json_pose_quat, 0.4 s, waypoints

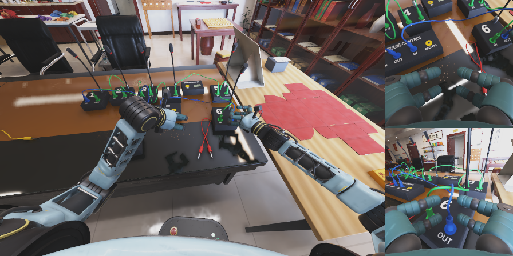R 598 -150 96, 79 61 -8, 61 -79 -5, 24, tips 19 -20 109, 19 20 109, -19 21 109, -19 -20 109. L 482 104 133, 64 -19 -74, -27 -96 0, 24, tips 19 20 109, 19 -20 109, -19 -20 109, -19 20 109. Base. Head 4 50. Camera 130 5 510, 64 5 -77, 7 -100 0
{"right": {"position": [0.598, -0.150, 0.096], "rotation": [0.235, -0.702, -0.221, -0.635], "gripper": 0.024, "thumb": [0.019, -0.020, 0.109], "index": [0.019, 0.020, 0.109], "middle": [-0.019, 0.021, 0.109], "ring": [-0.019, -0.020, 0.109]}, "left": {"position": [0.482, 0.104, 0.133], "rotation": [0.051, 0.924, -0.129, 0.356], "gripper": 0.024, "thumb": [0.019, 0.020, 0.109], "index": [0.019, -0.020, 0.109], "middle": [-0.019, -0.020, 0.109], "ring": [-0.019, 0.020, 0.109]}, "base": [0.000, 0.000, 0.000], "head": [0.070, 0.873]}

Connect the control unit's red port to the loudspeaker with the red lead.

{"right": {"position": [0.578, -0.163, 0.100], "rotation": [0.230, -0.707, -0.225, -0.630], "gripper": 0.025, "middle": [-0.019, 0.020, 0.109]}, "left": {"position": [0.477, 0.084, 0.123], "rotation": [0.047, 0.929, -0.135, 0.341], "gripper": 0.023, "thumb": [0.019, 0.021, 0.109]}, "head": [0.073, 0.873]}
